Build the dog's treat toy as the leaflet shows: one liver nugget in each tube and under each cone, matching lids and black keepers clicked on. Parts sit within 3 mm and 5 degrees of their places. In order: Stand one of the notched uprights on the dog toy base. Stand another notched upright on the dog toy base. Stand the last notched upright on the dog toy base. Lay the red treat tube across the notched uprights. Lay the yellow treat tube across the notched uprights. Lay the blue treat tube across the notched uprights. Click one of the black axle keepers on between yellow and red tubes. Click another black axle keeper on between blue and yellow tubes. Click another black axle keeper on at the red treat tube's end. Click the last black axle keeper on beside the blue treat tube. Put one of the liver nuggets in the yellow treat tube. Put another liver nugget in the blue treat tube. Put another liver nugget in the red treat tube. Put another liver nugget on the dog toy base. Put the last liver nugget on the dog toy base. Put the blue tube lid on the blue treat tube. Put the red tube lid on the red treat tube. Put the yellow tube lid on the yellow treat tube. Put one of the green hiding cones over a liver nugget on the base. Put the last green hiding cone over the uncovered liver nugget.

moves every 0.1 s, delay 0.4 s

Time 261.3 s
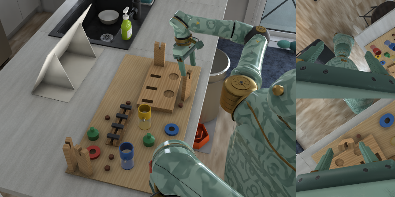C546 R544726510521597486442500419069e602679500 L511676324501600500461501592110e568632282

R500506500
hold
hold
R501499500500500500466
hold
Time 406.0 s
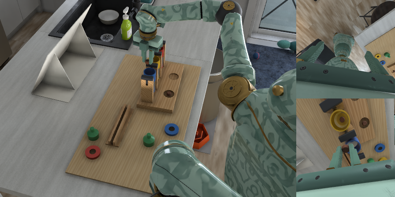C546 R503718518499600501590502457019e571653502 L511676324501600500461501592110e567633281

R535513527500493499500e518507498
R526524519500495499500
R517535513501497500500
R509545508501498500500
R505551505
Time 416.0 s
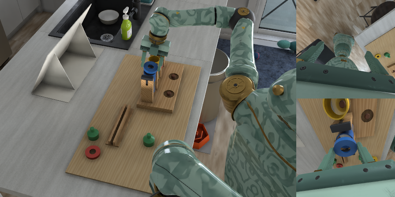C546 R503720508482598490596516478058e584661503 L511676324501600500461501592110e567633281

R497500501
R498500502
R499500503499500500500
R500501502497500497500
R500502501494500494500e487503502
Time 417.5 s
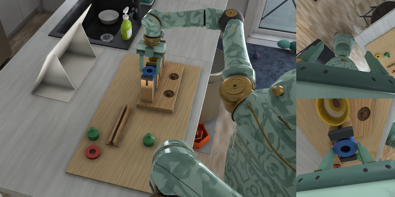C546 R502727509493597477597501476058e575663505 L511676324501600500461501592110e567633282

R501503500
R500506500
R500509500
R500509500500500499500
hold
R500504500
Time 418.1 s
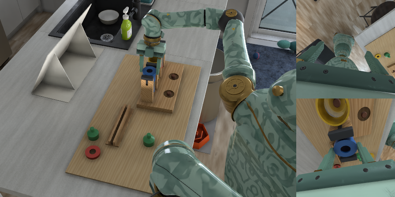C546 R502727509493597477597502476058e575663505 L511676324501600500461501592110e567633282

R500499500
R500495500
R500492500
R501493499
hold
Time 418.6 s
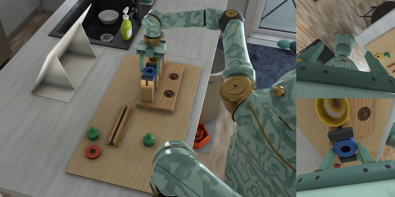C546 R502727509493597476597501476058e575664505 L511676324501600500461501592110e567633282

hold
hold
R500502500
R501505500500500500512
hold
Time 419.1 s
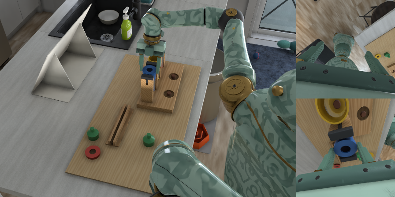C546 R502725509493597477597501476058e575662504 L511676324501600499461501592110e567633282

hold
R500500500
hold
hold
hold
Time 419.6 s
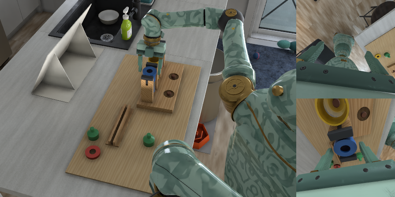C546 R502727509493597476597501476070e575663505 L511676324501600500461501592110e567633282

R500490499
R499481498
R497478494500501500500
R493481489500503500500e497499500
R487489481500504500500
R481497474500505500509
R475505466500507500500
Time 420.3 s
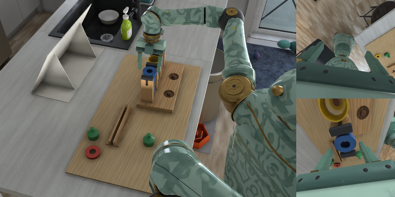C546 R502722508493597477597501476070e575661504 L511676324501600499461501592110e567633282

R471510460500508500500
R469516458500509500500
R469520458500509500500
R470522459500509501500e467519499
R470522459500508501500
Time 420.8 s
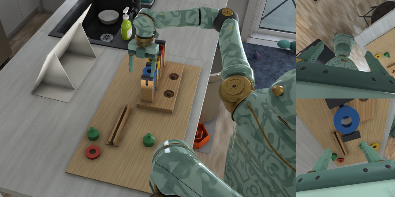C546 R492720495491597477594501467079e570662505 L511676324501600499461501592110e567633282

R470522459500508501500
R470522459500509501500
R469522459500509501500
R469522459500509501500
R470522460500509501500
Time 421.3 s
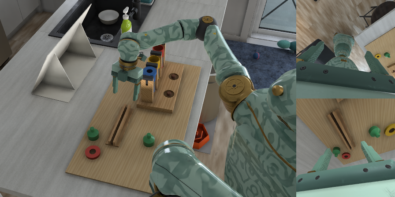C546 R476730474488597479588501453079e554671504 L511676324501600499461501592110e567633282

R470522460500509501500
R470522459500508500500
R470522460500508500500
R473523465500507501500
R478523472500506501500e477514477
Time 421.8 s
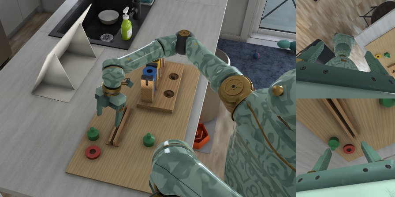C546 R460742453484597481579501439079e534681498 L510676324501600499461501592110e567633282

R487521483500504501500
R493517492
R498511498501501501500
hold
hold
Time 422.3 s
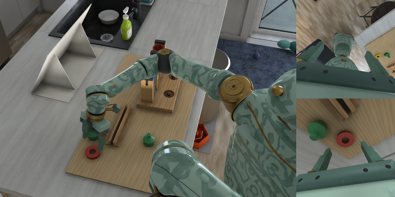C546 R446754435482597483571501430079e517693485 L510676324501600499461501592110e567633282

hold
R500504501
R501510501
R501515501
R500516501
R500514501
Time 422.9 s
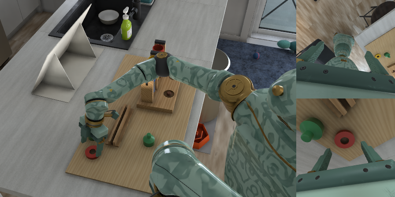C546 R445757434481597484570502429079e515695482 L511676324501600500461501592110e567633282

R500509500
R501505500
R501501500
hold
R500499500500500500466
